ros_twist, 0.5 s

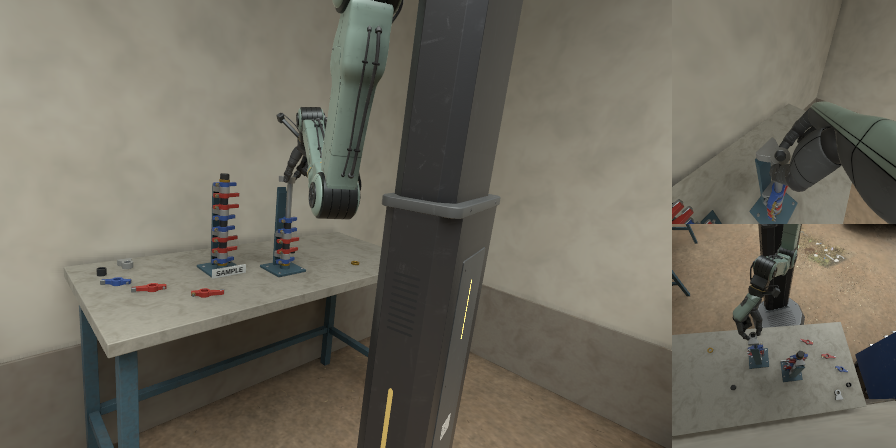R 528 -345 1074, 51 6 -86, 13 -99 1, 14, tips 21 34 148, 22 80 150, 8 54 75, -13 52 68. Base. Camera -320 626 1205, 54 -81 -21, -82 -57 9

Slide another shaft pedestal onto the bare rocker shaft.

twist: {linear: {x: 0.000, y: 0.000, z: -0.120}, angular: {x: 0.00, y: 0.00, z: 0.00}}
gripper: {position: 0.000}
thumb: {thumb_x: 0.000, thumb_y: 0.000, thumb_z: 0.000}
index: {index_x: 0.000, index_y: 0.000, index_z: 0.000}
middle: {middle_x: 0.000, middle_y: 0.000, middle_z: 0.000}
ring: {ring_x: 0.000, ring_y: 0.000, ring_z: 0.000}
cmd_vel: {linear: {x: 0.000, y: 0.000}, angular: {z: 0.000}}
